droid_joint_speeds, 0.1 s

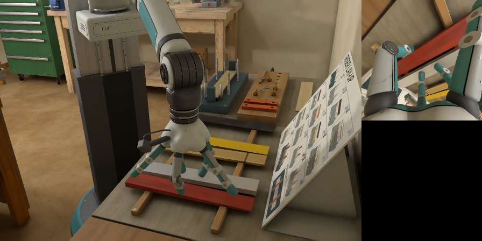R joints 4 77 43 0 61 -139, 783 -54 26, -1 0 -100, -70 71 0, 64, tips 0 -40 147, 112 -37 130, 23 33 147, -23 32 147, -113 -36 129. Torso joints 815. Camera 1382 -328 491, -82 37 -44, 43 90 -5

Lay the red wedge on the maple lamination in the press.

[0.00, 0.02, -0.02, 0.00, 0.00, 0.00, 0.60, 0.000, 0.000, 0.000, 0.000, 0.000, 0.000, 0.000, 0.000, 0.000, 0.000, 0.000, 0.000, 0.000, 0.000, 0.000, 0.000]
